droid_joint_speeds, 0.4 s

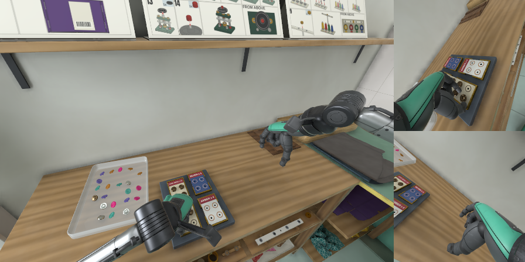R joints 52 76 -36 119 72 -69 23, 491 -288 200, 0 -1 -100, 97 26 0, 49, tips 15 3 125, 15 91 125, 6 43 74, -10 40 66, -22 39 60. L joints 34 29 -59 128 13 -88 48, 383 -4 43, 0 0 -100, -94 34 0, 14, tips 14 -27 124, 15 -68 126, 6 -44 72, -10 -40 64, -21 -39 58. Torso joints 248. Base. Head -6 26. Camera 146 -10 521, 83 -9 -54, -10 -99 1

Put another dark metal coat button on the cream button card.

[0.00, 0.00, 0.00, 0.00, 0.00, 0.00, 0.00, 0.48, 0.000, 0.000, 0.000, 0.000, 0.000, 0.000, 0.000, 0.000, 0.000, 0.000, 0.000, 0.000, 0.000, 0.000, 0.000, 0.05, -0.04, 0.07, 0.06, 0.21, -0.24, -0.05, 0.73, -0.001, 0.002, 0.000, 0.001, -0.003, -0.002, 0.000, 0.000, 0.003, 0.000, 0.000, 0.006, 0.000, 0.000, 0.000, 0.000, 0.000, 0.000, 0.000, 0.00, 0.00]
